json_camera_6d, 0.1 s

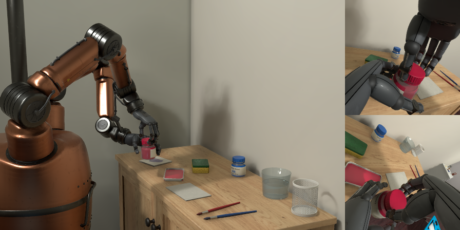R -88 92 1874, -2 98 18, 84 12 -54, 39, tips 13 10 105, 17 62 106, 3 61 106, -10 55 103. L -91 131 1882, 39 54 -75, -91 8 -41, 74, tips 12 4 104, 17 -83 105, 3 -83 105, -11 -83 102. Camera 618, 0 -98 -20
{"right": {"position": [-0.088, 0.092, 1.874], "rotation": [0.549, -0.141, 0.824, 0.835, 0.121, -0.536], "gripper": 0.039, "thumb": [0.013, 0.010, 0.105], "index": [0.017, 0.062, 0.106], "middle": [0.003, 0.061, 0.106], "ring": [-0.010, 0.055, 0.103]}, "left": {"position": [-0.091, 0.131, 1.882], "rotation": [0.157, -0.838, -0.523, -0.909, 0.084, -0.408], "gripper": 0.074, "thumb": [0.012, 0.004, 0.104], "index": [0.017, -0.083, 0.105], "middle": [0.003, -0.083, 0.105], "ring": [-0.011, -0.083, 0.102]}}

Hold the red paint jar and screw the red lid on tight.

{"right": {"position": [-0.087, 0.092, 1.874], "rotation": [0.239, -0.177, 0.955, 0.971, 0.064, -0.231], "gripper": 0.024, "thumb": [0.016, 0.042, 0.096], "index": [0.017, 0.041, 0.100], "middle": [0.003, 0.049, 0.101], "ring": [-0.010, 0.054, 0.102]}, "left": {"position": [-0.091, 0.131, 1.882], "rotation": [0.157, -0.838, -0.523, -0.909, 0.084, -0.408], "gripper": 0.074, "thumb": [0.013, 0.004, 0.104], "index": [0.018, -0.083, 0.105], "middle": [0.003, -0.083, 0.105], "ring": [-0.011, -0.083, 0.102]}}
